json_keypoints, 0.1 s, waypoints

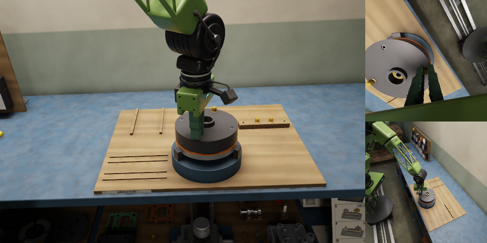R 745 -127 126, 0 0 -100, -98 -19 0, 11. Base. Camera 218 -441 538, 71 48 -51, 54 -84 -4
{"arm": {"points": [745.2, -127.2, 246.4, 760.1, -124.5, 126.4, 729.7, -130.3, 126.5]}, "base": [0.0, 0.0, 0.000]}

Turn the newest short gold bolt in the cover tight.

{"arm": {"points": [745.3, -127.2, 247.4, 757.8, -131.4, 127.4, 732.0, -122.9, 127.5]}}
